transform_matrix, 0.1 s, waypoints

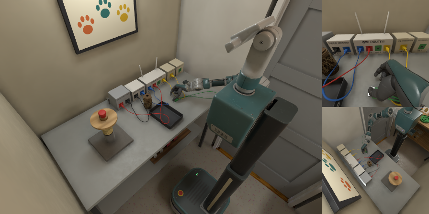R 539 -180 34, 20 57 -80, 94 -34 0, 21, tips 15 22 124, 15 72 125, 6 43 74, -10 40 66, -21 40 60. Base. Camera -91 598 961, 48 -49 -73, -70 -71 2
matrix: 0.272 0.942 0.198 0.539 0.753 -0.336 0.565 -0.180 0.599 -0.004 -0.801 0.034; gripper: 0.021; thumb: 0.015 0.022 0.124; index: 0.015 0.072 0.125; middle: 0.006 0.043 0.074; ring: -0.010 0.040 0.066; little: -0.021 0.040 0.060
base: 0.000 0.000 0.000

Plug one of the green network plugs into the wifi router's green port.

matrix: 0.269 0.944 0.192 0.542 0.760 -0.330 0.560 -0.182 0.592 -0.005 -0.806 0.025; middle: 0.006 0.044 0.074; little: -0.021 0.040 0.059
base: 0.000 0.001 0.000
